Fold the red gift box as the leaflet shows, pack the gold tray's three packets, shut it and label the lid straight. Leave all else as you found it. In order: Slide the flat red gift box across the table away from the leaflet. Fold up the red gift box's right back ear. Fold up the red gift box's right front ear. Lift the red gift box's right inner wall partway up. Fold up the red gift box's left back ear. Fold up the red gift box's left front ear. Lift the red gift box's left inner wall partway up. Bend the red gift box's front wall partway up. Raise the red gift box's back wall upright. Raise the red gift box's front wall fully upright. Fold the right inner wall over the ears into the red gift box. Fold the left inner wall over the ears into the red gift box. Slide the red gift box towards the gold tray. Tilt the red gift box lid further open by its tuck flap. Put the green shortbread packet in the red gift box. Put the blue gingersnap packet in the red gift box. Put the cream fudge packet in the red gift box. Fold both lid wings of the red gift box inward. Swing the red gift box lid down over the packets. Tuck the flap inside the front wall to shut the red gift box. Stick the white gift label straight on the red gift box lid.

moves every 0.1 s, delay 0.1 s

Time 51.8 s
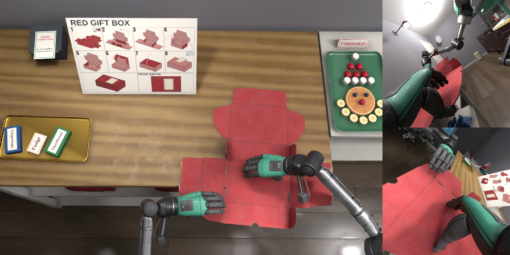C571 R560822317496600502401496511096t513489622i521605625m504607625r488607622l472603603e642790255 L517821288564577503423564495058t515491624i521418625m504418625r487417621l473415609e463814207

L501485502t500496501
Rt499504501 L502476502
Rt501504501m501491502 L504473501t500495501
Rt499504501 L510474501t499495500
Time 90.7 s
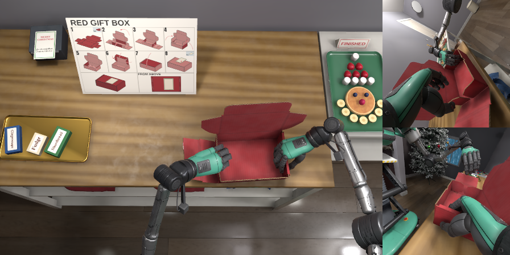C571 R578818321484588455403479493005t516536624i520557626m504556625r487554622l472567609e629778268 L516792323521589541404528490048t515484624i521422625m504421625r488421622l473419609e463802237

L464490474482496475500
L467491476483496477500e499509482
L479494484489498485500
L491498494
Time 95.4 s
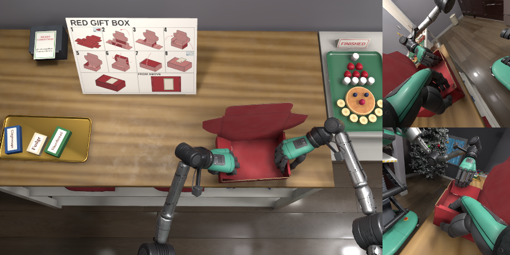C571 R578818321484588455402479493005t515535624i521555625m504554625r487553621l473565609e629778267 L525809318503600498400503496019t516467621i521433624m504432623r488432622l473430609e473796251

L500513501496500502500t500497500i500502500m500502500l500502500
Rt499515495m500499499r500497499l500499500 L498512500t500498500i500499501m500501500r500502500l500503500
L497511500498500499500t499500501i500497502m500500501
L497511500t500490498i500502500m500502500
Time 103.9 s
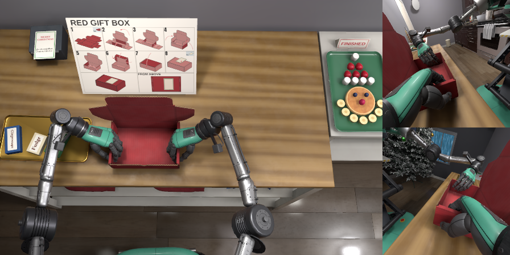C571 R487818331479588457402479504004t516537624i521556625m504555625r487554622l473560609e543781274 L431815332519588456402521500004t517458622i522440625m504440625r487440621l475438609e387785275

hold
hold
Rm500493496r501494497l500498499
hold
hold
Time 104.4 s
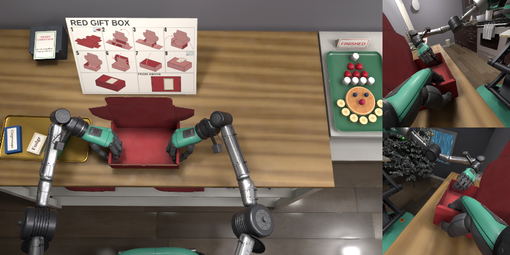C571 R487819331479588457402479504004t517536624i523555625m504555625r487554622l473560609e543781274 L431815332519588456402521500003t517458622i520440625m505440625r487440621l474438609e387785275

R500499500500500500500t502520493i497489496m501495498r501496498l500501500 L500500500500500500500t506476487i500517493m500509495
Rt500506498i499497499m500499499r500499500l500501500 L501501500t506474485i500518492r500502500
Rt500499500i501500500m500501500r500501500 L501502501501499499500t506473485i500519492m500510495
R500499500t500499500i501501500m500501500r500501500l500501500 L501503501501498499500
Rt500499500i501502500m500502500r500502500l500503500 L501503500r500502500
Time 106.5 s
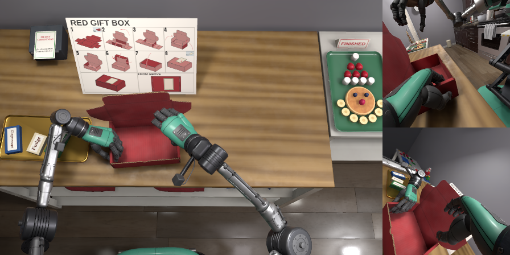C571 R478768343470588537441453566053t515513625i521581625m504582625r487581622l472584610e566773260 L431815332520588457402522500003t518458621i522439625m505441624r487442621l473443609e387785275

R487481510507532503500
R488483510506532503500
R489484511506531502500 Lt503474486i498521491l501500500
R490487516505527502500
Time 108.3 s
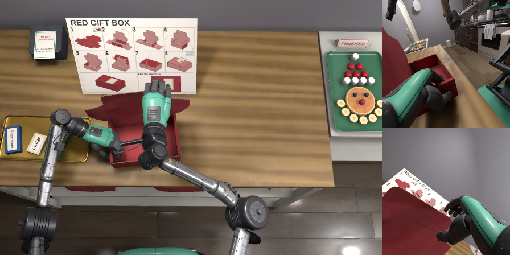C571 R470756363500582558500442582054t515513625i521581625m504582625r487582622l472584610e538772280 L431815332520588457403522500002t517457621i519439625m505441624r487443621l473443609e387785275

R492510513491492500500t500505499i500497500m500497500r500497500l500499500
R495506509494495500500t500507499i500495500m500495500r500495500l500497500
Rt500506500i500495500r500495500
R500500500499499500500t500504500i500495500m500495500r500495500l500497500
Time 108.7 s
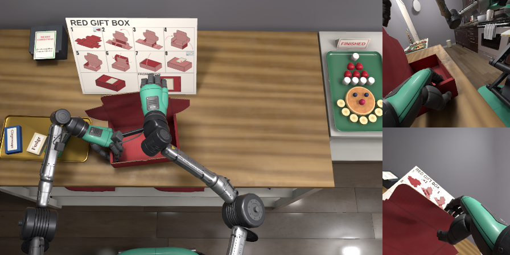C571 R467760367495588547491453588047t515517624i521578625m504579625r487579622l473582610e535771281 L431815332520588457403522500002t517457621i519439625m505441624r487443621l473443609e387785275

Rt500503500i500495500m500495500r500495500l500497500 Lt502475487
R500500500499500500500t500503500i500495500m500495500r500495500l500497500
Rt500503500i500495500m500495500r500495500l500497500
Rt500503500i500495500m500495500r500495500l500497500
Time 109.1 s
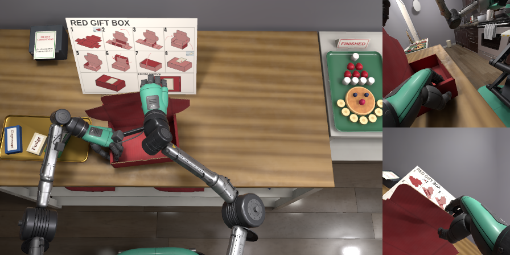C571 R468761367495589546490454588036t515521624i521572625m504573625r487573622l473578610e535771281 L431815332520588457403522500003t517457621i519439625m505441624r487443621l473443609e387785275

R500500500499500500500t500504500i500495500m500495500r500495500l500497500
Rt500504500i500495500m500495500r500495500l500497500
R500500500t500504500i500495500m500495500r500495500l500497500
Rt500504500i500495500m500495500r500495500l500496500
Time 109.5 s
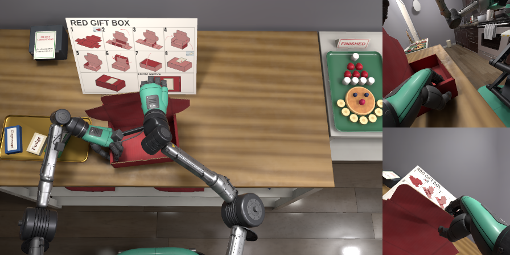C571 R467760367495589545490455589026t515525624i521566625m504566625r488566622l473575610e535770282 L431815332520588457403522500003t517457621i519439625m505441624r487443621l473443609e387785275

R500500499t500504500i500495500m500495500r500495500
R501501499502500500500t499504500i500494500m500495500r500495500l500496500e505499499
R501502498505500500500t499504500i500494500m500495500r500494500l500495500
R500502498508500501500t500504500i500494500m500495500r500494500l500495500
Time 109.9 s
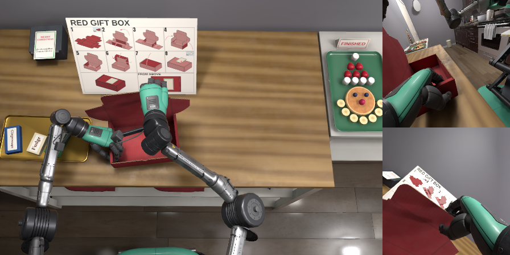C571 R467760366495589545490454588015t515530624i521559626m504560625r488560622l473570610e536770281 L431815332520588457403522500003t517457621i519439625m505441624r487443621l473443609e387785275

R500502497509500501500t500505500i500494500m500495500r500494500l500494500
R500503497510500501500t500505500i500494500m500495500r500495500l500494500
R500504497510500501500t500501500i500497499m500499500r500495500l500493500
R500503499507500501500t501514495i499490496m501498498r500496500l500490500
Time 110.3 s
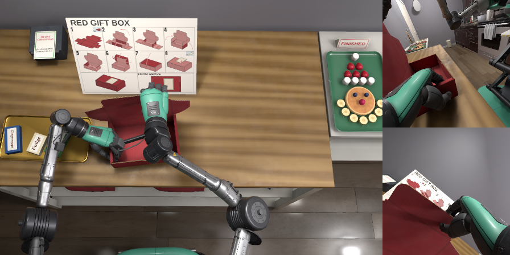C571 R468761366494582556491443582006t515533625i521555627m504554625r487553622l472563610e539774279 L431815332520588457403522500003t517457621i519439625m505441624r487443621l473443609e387785275

Rt503527489i498484493m501495497l500489499
Rt505535483i498482491m501493496r501493497l501493499
R500502502i499486493r501492496
Rt505534484i499486494m500495498 Lt501475487i501522491m500509496r500500501
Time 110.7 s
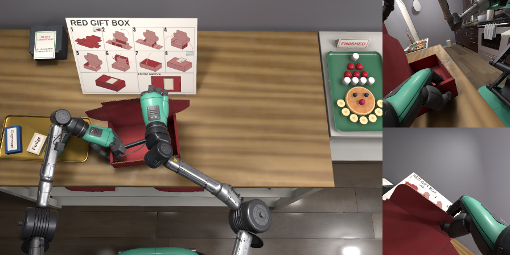C571 R468761365494579561491439578000t515535624i520549624m505550623r487550622l471555610e541776278 L431815332520588457403522499003t517457621i519439625m505441624r487443621l473443609e387785275

R500502504
R498505516504501501500r502493497
R497510529508501502500t504534483 Lt502476488m500508497r501506498
R497515536509501502500
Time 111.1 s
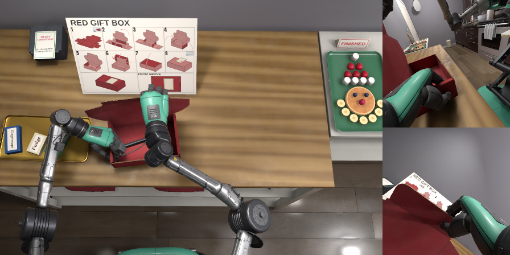C571 R467761367494578562491438578000t515536624i522549625m504550623r486550622l472554610e540776278 L431815332520588457403522499003t516457621i517439625m504441624r487442622l473443609e387785275

R497519537507500501500
R497524536505501501500t504533484m500495497r502492496l502496499e487504503
R498528534
R499533528
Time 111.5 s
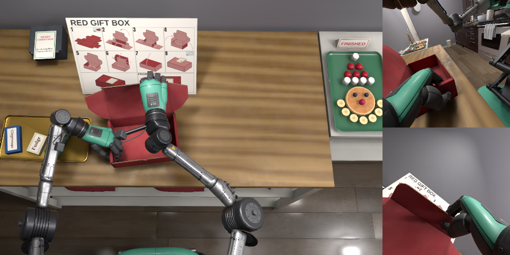C571 R466766381493572569491430571000t515537624i522549625m504550624r487550622l472554610e535777279 L431815332520588457403522500003t516458621i517439625m503441624r487444622l473443609e387785275

R499537522 Lt502475487r500503499
R499541516502500502500
R499542511503500502500t504531485i497484492m501494497r502491496l500499499
R499542505504500502500
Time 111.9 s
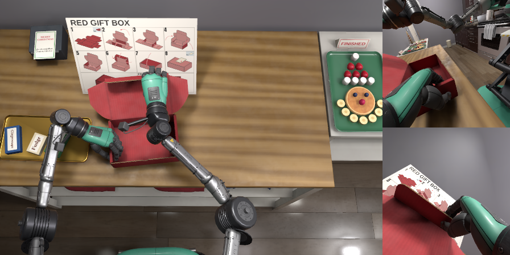C571 R465778390493570571492429570000t515538623i522550625m504550623r487549622l473552609e531781279 L431815332520588457403522500003t516458622i517439625m503441625r487444622l473443609e387785275

R498539501507501502500e495522489
R499536498510501502500
R498530497511500502500
R497519497507499502500
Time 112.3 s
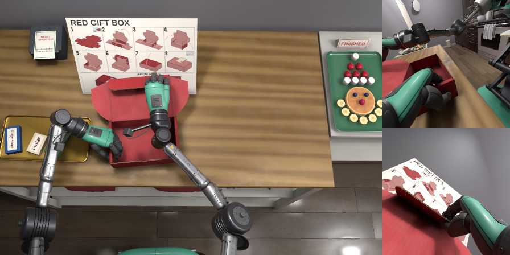C571 R466792391493562578493422562000t515537624i523549625m504549623r487548622l473551608e529789275 L431815332520588457402522500003t516458622i517440625m504441625r487443622l473443609e387785275

R496509497
hold
hold
R496488496495499500500t504535481i496483491m500494497 Lt502471484i502524489m501509496
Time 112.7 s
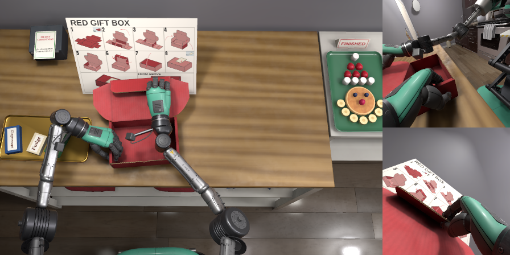C571 R466796391492557582494418557000t515537624i523549625m504549623r487548622l473551608e527793273 L431815332520588456402522500003t516458622i517440625m504441625r487443622l473443609e387785275

R496473495490500499500t503529487i497486493m500495498r502494497 Lt503469482i502525488m501510495l500501500
R496464494487500499500t501510496i499495498m500499499r501498499 Lt502468481i500524489
R497467494486499499500t501500500i502501500m500501500r500501500 Li497521491
R498474495489499500500t501499500i504502500m500502500r500501500l500502500 Li497522490
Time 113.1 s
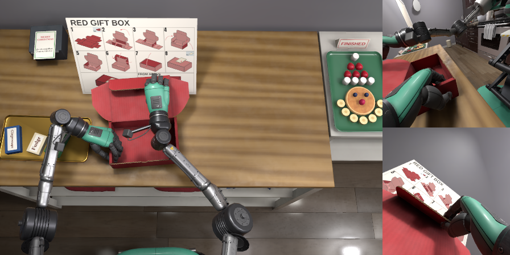C571 R466788390493565576493424565000t514536624i519549625m504549623r487548622l473551609e530788276 L431815332520588457402522500003t518458622i523440625m504442624r487444622l473443609e387785275

R499481496491500500500t500499500i501502500m500502500r500502500l500503500 Li497522490r500502499l500501500
R499486497493500499500t500498499i501502500m500503500r500502500l500503500
R500486498494500499500t500495500i501507500m500506501r499509501l499507500
R500487498494500500500t500491500i501517500m500513501r499518499l499510501e501486506 Li493520492r501503499
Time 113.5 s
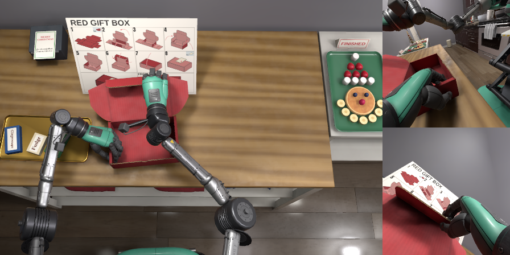C571 R465779388493575566492433574003t515534624i523552625m504552623r487551622l473554608e531781279 L431815332520588457402522499003t520458622i527440625m504442624r487444622l473444609e387785275

R500487498494500500500t500491500i499518500m500514502r501514499l500514501
R501486498494500499500t500494500i498511500m500511501r501510499l500511501 Li494521491l501501500
R500483495494500499500i498503500m500505501r501505500l501508500 Lt499476487i499519492m500508496r500503499
R502466483 Lt500492497i502507498m500503499r500501500l500499500
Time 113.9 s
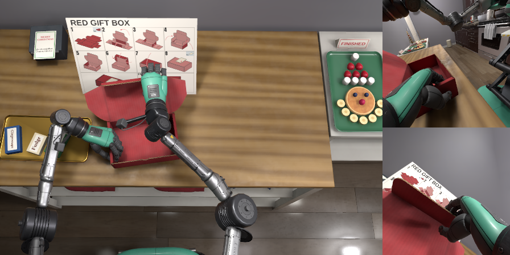C571 R465774387494580560492440579029t515525624i522570625m504567625r487567621l472568610e531775281 L431815332520588457402522499002t518457621i520438626m504441624r487444622l473444609e387785275

R503450472m500501500 Lt501501500i503500500m501500500r500499500l499499500
R503460477m500501500 L500502499t500502500i501499500m501499500r500498500l499498500
R501483490 L500501499t499502500i500499500m500498500r500497500l499497500
Lt499502500i500498500m500497500r500497500l500497500
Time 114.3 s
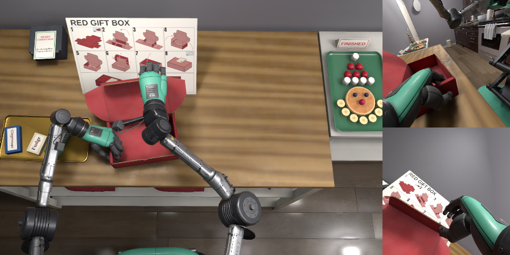C571 R466759378494581558492442581031t515524624i521570625m504569625r488570621l473572609e533770282 L431815332520588457402522499006t520459622i523436626m504440625r487443622l472443609e387785275

L500499500501500500500t499503500i500497500m500496500r500496500l500496500
L501490500506497502500t498514501i499492499m500491500r500488500l499488500
L501479500512494503500t497518502i499490499m500488500r501489499l500486501
L501469499518491505500t497515502i499493500m500491501r501490499l501488500
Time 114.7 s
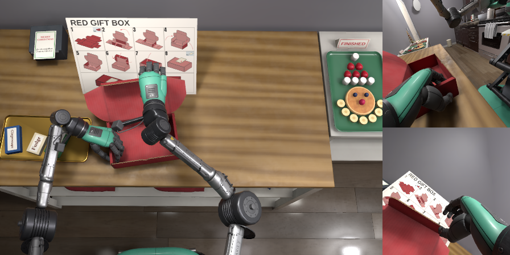C571 R466759378494582557492442581031t515524624i521570625m504569625r488570621l473572609e533770282 L431815333520589460402521499016t518464622i522432626m504435625r487436622l472436609e386787274

L501464499521490505500t498509501r500494500l501493500
L502462499523489506500t499504501
L503464499522490505500
L502476498514493503500
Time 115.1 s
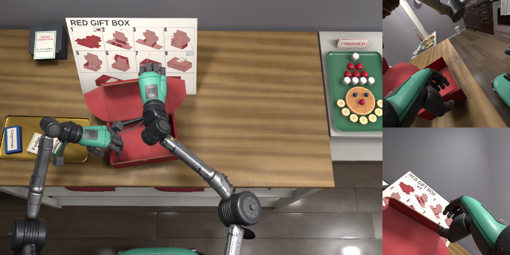C571 R466758378494582557492442581031t515524624i521570625m504569625r488570621l473572609e533770282 L432801334516598489402515490040t516480624i522425626m504426625r487426622l472424609e377791268

hold
L500499500
hold
hold
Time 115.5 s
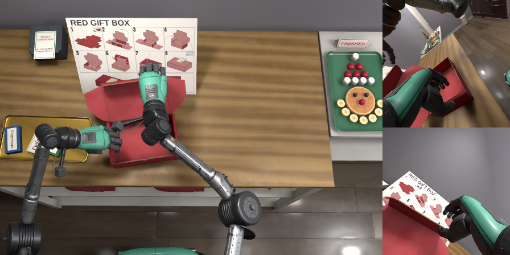C571 R466758378494582557492442581031t515524624i521570625m504569625r488570621l473572609e533770282 L432796334514599502402514486040t515481624i522425626m504426625r487426622l472424609e374792266

hold
R500499499
R500498499
hold
hold
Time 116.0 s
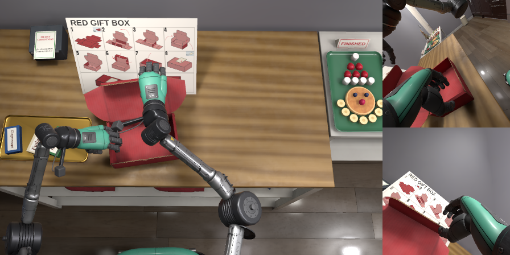C571 R466758378494582557492442581031t515524624i521570625m504569625r488570621l473572609e533770282 L432795334514599502402514486040t515481624i522425626m504426625r487426622l472424609e374792266

hold
R514510488495489496500t500494500i500506500m500507500r500506500l500507500e526500491 L476504505504507502500t500505500i499496500m500495500r500495500l500495500
R528521476490477491500i500507500r500507500 L452507511507514503500t500510500i499490500m500490500r500489500l500491500
R538526469488471489500 L439508514509518504500t500510500i500490500m500490500r500490500l500490500
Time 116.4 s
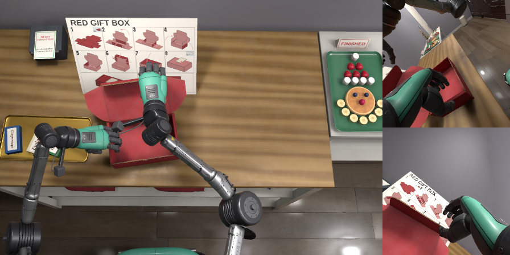C571 R467759377493583555486444582033t515523624i521571625m504571625r488572621l473573609e536770282 L429796335513599503401513489042t515481625i521424626m504425626r487424622l472422609e373791266

R536526468488471490500r500502500 L440509513509518504500
R536525469488471490500t500499500 L438509513509518505500
R535525470488471490500 L438509514509518505500
R535524470488471490500 L438508514509518505500t500501500
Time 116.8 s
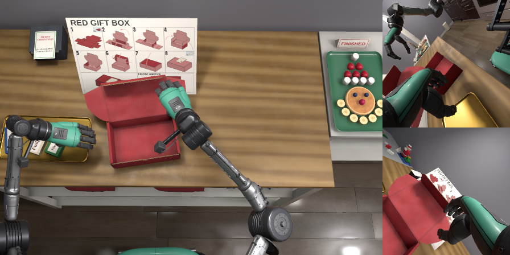C571 R482770364487592537448462576043t515518624i521576625m504576625r488577621l473579609e555770271 L404800341510599513402508516061t515491625i521415626m504415626r487415622l472412609e367785266

R535525470488471489500 L443508513509517505500
R535525470488470489500 L463505508506511503500
R534525470488470490500 L486502503
R534526470488471490500
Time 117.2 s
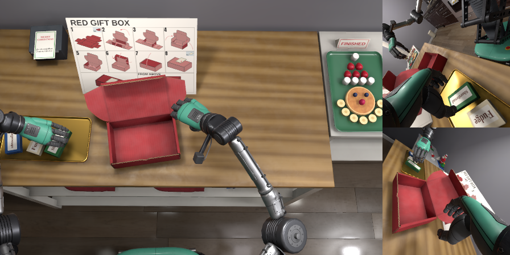C571 R496781351491598517417483553044t515518624i521577625m504576625r488577621l473579609e563769265 L382803346510597522407501537062t515492625i521415626m504415625r487415622l472412609e364776269

R532525472488473490500 L501499500500500501500
R521516481492482493500
R509506492496492497500
hold
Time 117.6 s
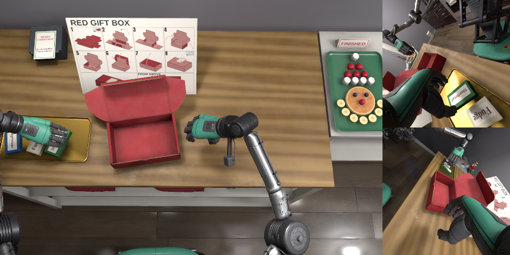C571 R508790340499600501402499522044t515518624i521577625m504576625r488577621l473579609e564769264 L382803347509597522407500538062t515492625i521415626m504415625r487414622l472412609e364775270

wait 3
R500500500
hold
R500500500
hold
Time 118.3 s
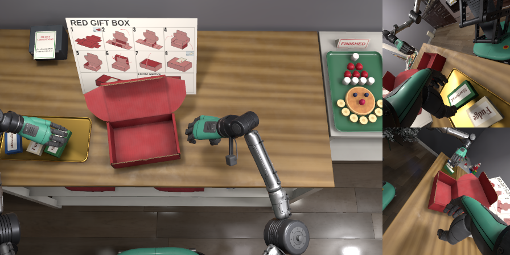C571 R508791339500600500402500520044t515518624i521577625m504576625r488577621l473579609e564768264 L382803347509597522407500538062t515492625i521415626m504415625r487414622l472412609e364775270

hold
L504512506500501500500t500503500i500497500m500497500r500497500l500497499
L507525511500502500500
L508530511r500497500
L505527507
